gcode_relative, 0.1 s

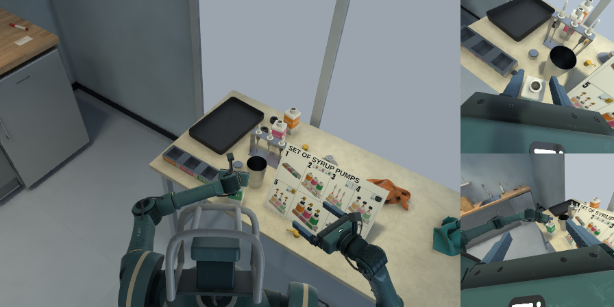R 320 -211 444, 64 73 -23, 75 -67 -3, 110. L 639 71 184, 77 5 -64, 5 -100 -1, 52. Base. Camera -372 -108 1420, 66 13 -74, 21 -98 1

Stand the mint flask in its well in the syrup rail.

T2 G91 G1 X0.5 Y-0.8 Z-5.6
